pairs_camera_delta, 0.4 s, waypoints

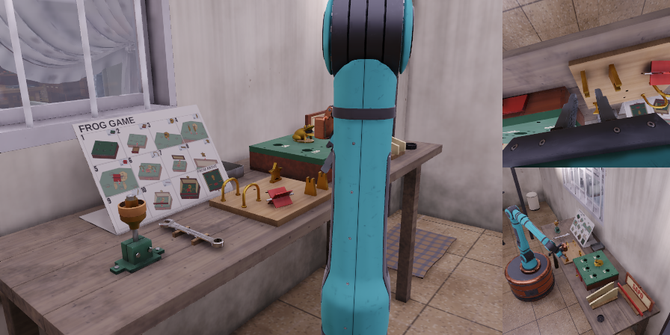R 231 -3 1255, -37 74 56, -65 23 -72, 32. Base. Camera 1224, -3 -96 -28

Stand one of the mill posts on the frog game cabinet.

position x=-16 y=+32 z=+25 rotation rx=-0.1 ry=-0.2 rz=+0.0 | base forward=+0 left=+0 turn_left=+0.0
